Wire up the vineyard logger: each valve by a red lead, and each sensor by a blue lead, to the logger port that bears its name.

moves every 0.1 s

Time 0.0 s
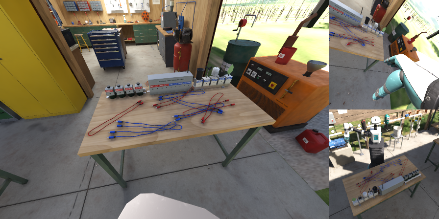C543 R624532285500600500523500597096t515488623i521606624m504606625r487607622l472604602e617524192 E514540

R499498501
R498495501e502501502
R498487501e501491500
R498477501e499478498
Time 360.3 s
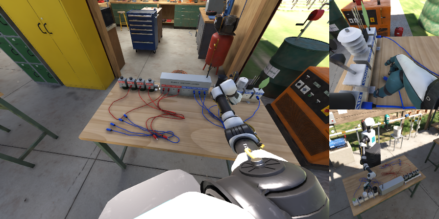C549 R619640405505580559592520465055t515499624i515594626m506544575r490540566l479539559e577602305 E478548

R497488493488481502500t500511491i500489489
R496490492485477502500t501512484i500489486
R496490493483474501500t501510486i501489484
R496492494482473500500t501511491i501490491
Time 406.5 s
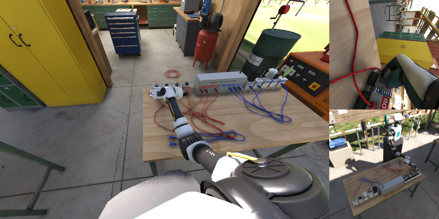C549 R487641411492563577400500490001t514536625i516559627m507545563r490543556l478542551e531616301 E478548

Rt501505499i501494499
Rt500499500i500501500
Rt501497500i500503500
Rt501495500i500504499
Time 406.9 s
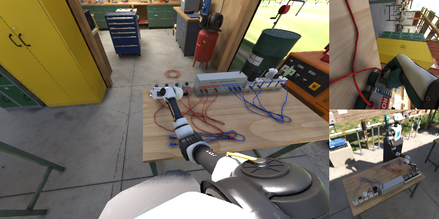C549 R487641411492563577400500490004t514534625i516561627m507545563r490543556l478542551e530616301 E478548

Rt501493499i499505498m500499505r500498504l501499504
Rt501496500i499503499m500499504r500499504l500499503
Ri499501500m500499508r500498507l501498506
R500498497m500500504l500499503
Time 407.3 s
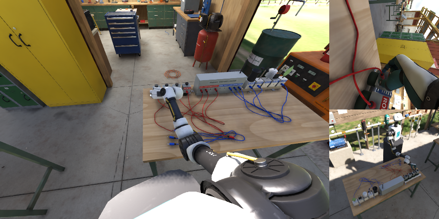C549 R487641411492563577400500490011t515529625i515566626m507544568r490541560l478540554e530616301 E478548

R505492489i500499500m499501504r500500504
R511486481500502500500m499500502r500500502l500500502
R522482472500509500500m500500502r500500502
R530484467499517500500m500500502
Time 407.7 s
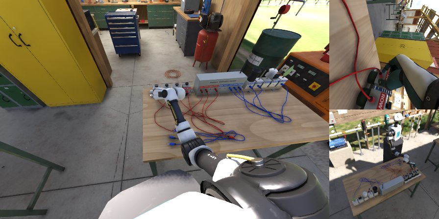C549 R491637405495563578400500494010t515529625i515565626m506544572r490541565l478539558e534620296 E478548

R537487465499524500500m500500502r500500502l501500502
R541489465499527500500m500500502
R543492466499528500500
R544493467499528500500
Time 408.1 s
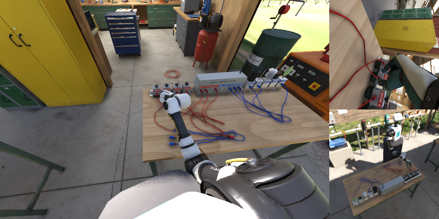C549 R508633393520564574404500527010t515529625i515565626m506544574r490541566l479539560e537628281 E478548

R545495468499528500500
R545496467499529500500
R545497467499529500500
R545497468499529500500
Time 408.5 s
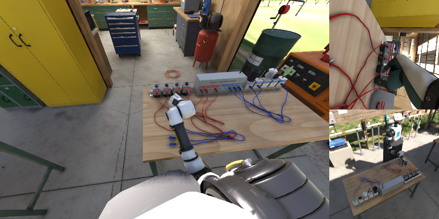C549 R526632380544566561419499559010t515529625i515565626m506544574r490541566l479539560e540631269 E478548

R546498468499529500500
R546500469499530501500
R546501469499530501500
R546501470499529500500
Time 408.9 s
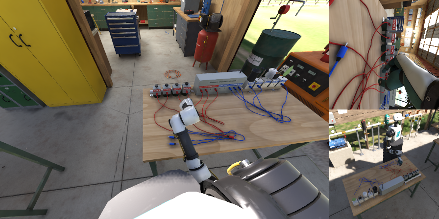C549 R544632368563567540447499585010t515529625i515565626m506544574r490541566l479539560e546632262 E478548

R547501469499529500500
R547502469499529500500
R548504469499529501500
R548505469499529501500
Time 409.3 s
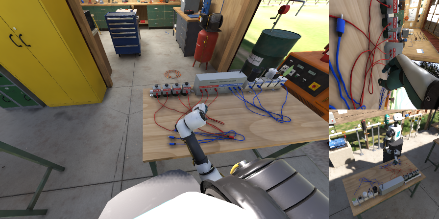C549 R563633355572568514482500598010t515529625i515565626m506544574r490541566l479539560e558631259 E478548

R548506470499529501500
R548508470500528500500
R546511472500526500500
R544514474499523500500
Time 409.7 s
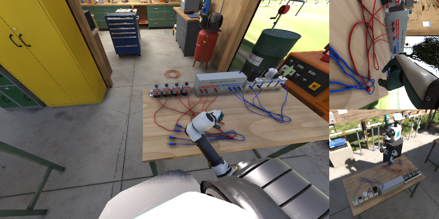C549 R582637343571570488518499598010t515529625i515565626m506544574r490541566l479539560e576625257 E478548

R535517480499516500500
R526518485
R514513491500503500500
hold
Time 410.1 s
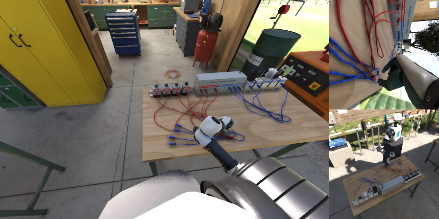C549 R593643337568570477532500595010t515529625i515565626m506544574r490541566l479539560e588618255 E478548

hold
hold
hold
hold
R498499501
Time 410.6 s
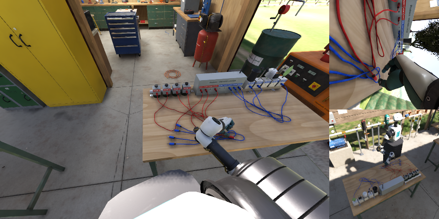C549 R593644336568570477532500595010t515529625i515565626m506544574r490541566l479539560e589618255 E478548

R498499502
hold
hold
hold
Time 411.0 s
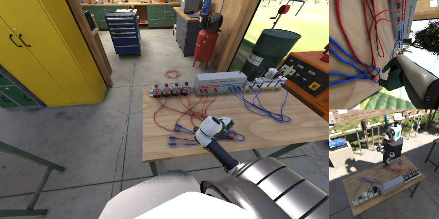C549 R593644337568570477532500595010t515529625i515565626m506544574r490541566l479539560e588618255 E478548

R505505498500499500500
R511510495500498500500
R516514493500497500500
R516514494500497500500
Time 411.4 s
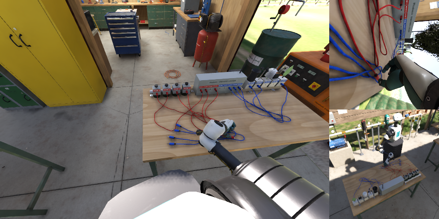C549 R597648335568570479529500596010t515529625i515565626m506544574r490541566l479539560e594614253 E478548

R511515496
R506514498
R501511499
R499507500
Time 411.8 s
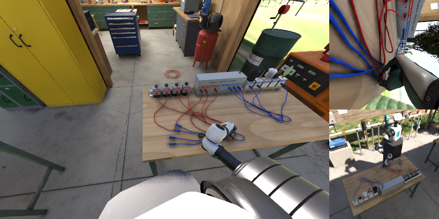C549 R600653334569570479529500596010t515529625i515565626m506544574r490541566l479539560e596612250 E478548

R498503500
R499501501
hold
Rt500506500i500494500
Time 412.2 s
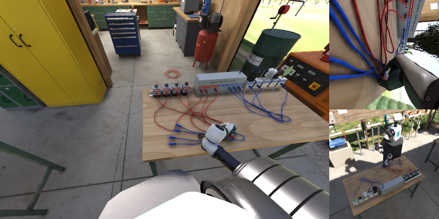C549 R600654335569570480528500596010t515529625i515564626m506544574r490541566l479539560e596613250 E478548

R499500500
Rt501507500i501493500
Rt500506499i501491499
Rt500506499i501491499
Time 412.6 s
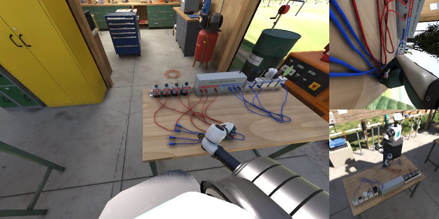C549 R600654335569570480528500596002t515535625i515560627m506544574r490541566l479539560e595613250 E478548

Ri501492498
Rt501511496i502486495m500500498r500500498l500500498
Rt502518494i504479492m500500497r500500497
Rt502519493i504478492m500500497l501500497
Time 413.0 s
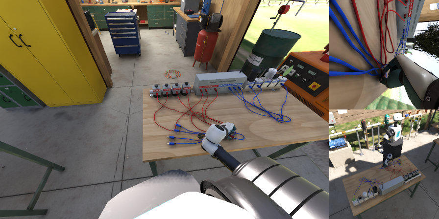C549 R600654335569570480528500596000t515536624i516559626m506544572r490541565l479539558e595613250 E478548

Rm500500497r500500497
R499500499m500500497r500500497l501501498
Rm500500497l501500498
R499497500m500500497r500500497l500500498
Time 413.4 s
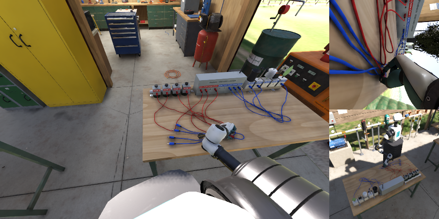C549 R600653335569570480528499596000t515537624i517559627m506544568r490541561l479540555e596612250 E478548

R499493500
R499485500m500500497r500500497l500500498
R499476500t502513496i501484494m500500497r500501497l500501498
R498469500t501509497i500489496m500500497l500501498
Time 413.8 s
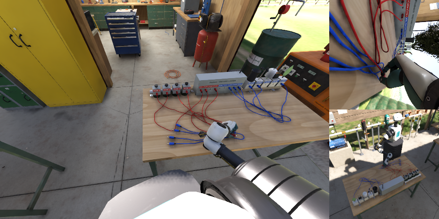C549 R600647335569570480528500596000t514536625i516558627m507544565r490541558l479540553e600609252 E478548

R498464500m500501498
R498470500r500501499l500501499
R498482501
hold
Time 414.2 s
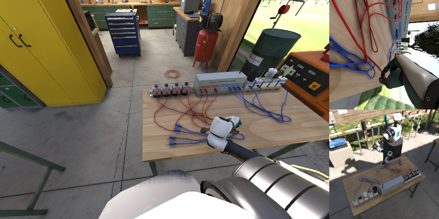C549 R600638334569570480528500596001t514535625i516558626m507545563r490542557l478541551e610596259 E478548

hold
Rm500500501
B500499500
B499495500
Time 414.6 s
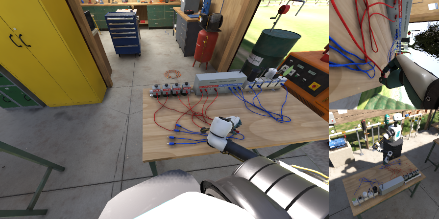C549 R600638335569570480528500596001t514535625i516558626m507545564r490542557l478541551e610596259 E478548

B499488500
B498480500
B497472500
B496466500
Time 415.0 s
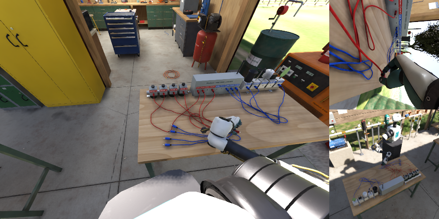C549 R601638335569570479529500596001t514535625i516558626m507545564r490542557l478541551e609596259 E478548

B496461499
B496458499
B496456499
R498498500 B496455500
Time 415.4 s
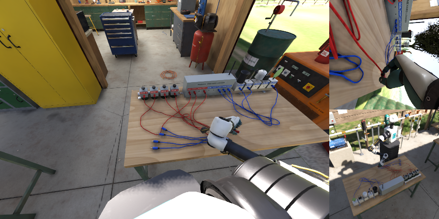C549 R600638335569570480528500596001t514535625i516558626m507545564r490542557l478541551e607596258 E478548

B496456500
B496458500
B496462500
B496467500
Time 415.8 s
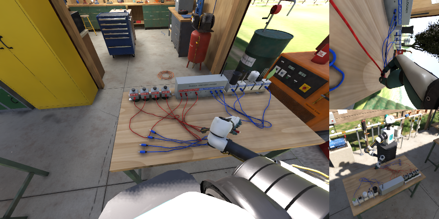C549 R600638334569570480528500596001t514535625i516558626m507545564r490542557l478541551e607596258 E478548

B497474500
B498481499
B499489499
hold
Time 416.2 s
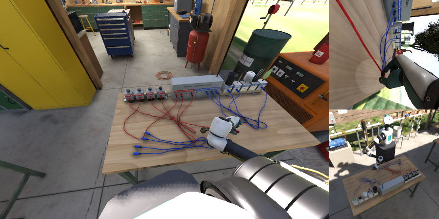C549 R599638334569570480528500596001t514535625i516558626m507545564r490542557l478541551e608596258 E478548

hold
hold
hold
hold
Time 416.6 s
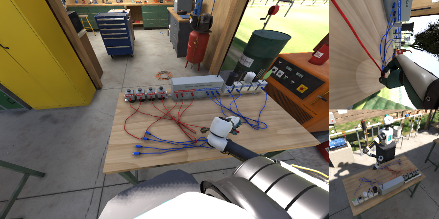C549 R600638335569570480529500596001t514535625i516558626m507545564r490542557l478541551e610596259 E478548

hold
hold
hold
hold
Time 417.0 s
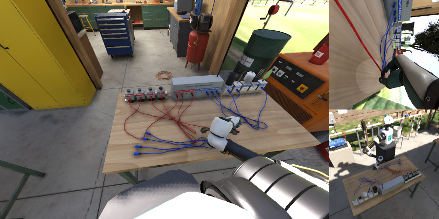C549 R600638334569570480528500596001t514535625i516558626m507545564r490542557l478541551e610596259 E478548

R492489507
R486479514
R479469524
R475467530
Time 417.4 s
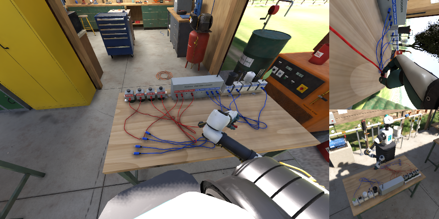C549 R595630340569570480529500596001t514535625i516558626m507545564r490542557l478541551e604603262 E478548

R471467537
R468470542t500512497i502488497
R467479549500497499500
R467488552500494499500t500513496i502486495m500500499r499501499
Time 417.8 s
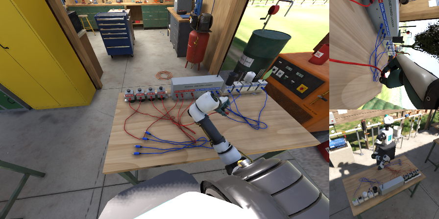C549 R584621357569570480527500596001t513536625i516558627m507545564r490542557l478541551e577621277 E478548

R471499550500485499500t501511497i502488496
R477507543500475500500t501513496i502486495
R484513533501468500500t502515495i503485495
R488515525501465500500t503517494i503483494
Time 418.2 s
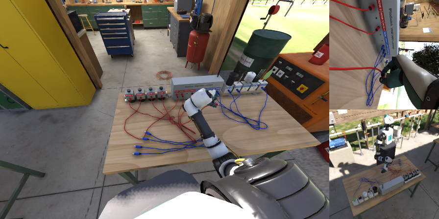C549 R576624373572569502496501600001t513536625i516558627m507545563r490543556l478541551e566623283 E478548

R490516519501464500500t503518494i503482493
R490516516501464500500t503519493i503480492m500500499
R490516514501464500500
R490515513501464501500
